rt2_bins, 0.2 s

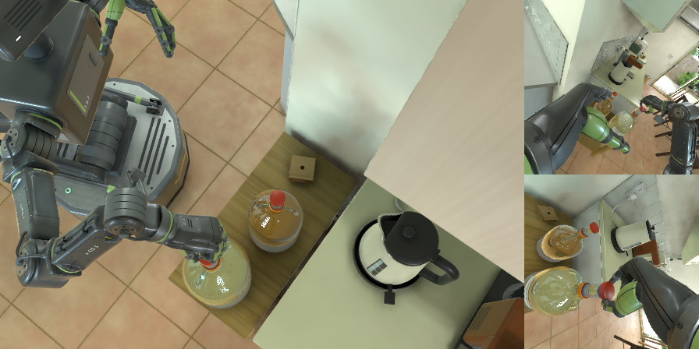R 516 -390 379, 17 -37 -91, 90 44 -1, 21, tips 14 22 124, 15 70 125, 7 45 63, -11 43 56, -22 42 51. L 322 -73 542, 19 -88 -43, -96 -25 10, 96, tips 15 12 123, 21 -106 124, 4 -106 125, -13 -107 122, -28 -104 102. Base. Camera 653 -532 1399, -6 30 -95, 98 20 0

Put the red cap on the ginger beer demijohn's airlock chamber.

0 127 128 128 128 128 128 240 128 128 128 128 128 128 128 128 128 128 128 128 128 128 128 128 128 128 128 128 128 0 128 128 128 128 128 128 128 128 128 128 128 128 128 128 128 128 128 128
